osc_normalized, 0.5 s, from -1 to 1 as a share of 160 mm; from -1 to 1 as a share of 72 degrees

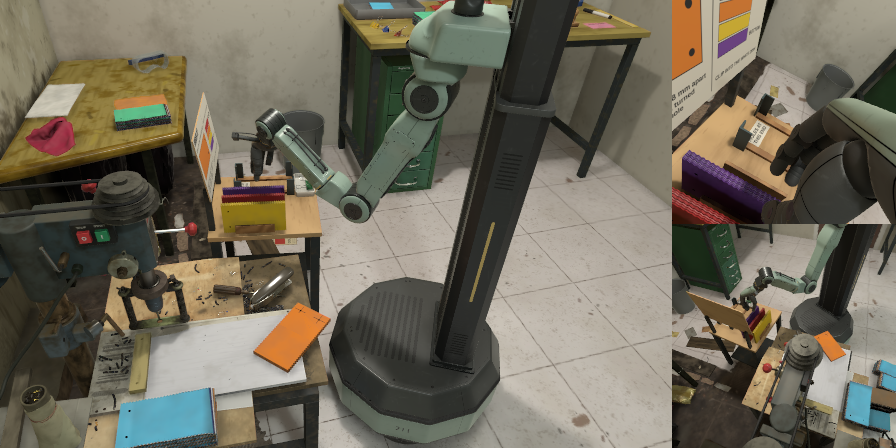R 607 -167 674, 13 11 -99, 34 -94 -6, 27, tips 19 33 149, 31 79 150, 8 79 150, -13 48 80. Base. Camera 60 1142 1561, 16 -77 -62, -97 -23 3

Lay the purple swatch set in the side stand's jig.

[0.114, -0.048, -0.370, -0.009, 0.120, 0.014, 0.54, 0.000, 0.000, 0.000, 0.000, 0.000, 0.000, 0.000, 0.000, 0.000, 0.000, 0.000, 0.000, 0.000, 0.000, 0.000]
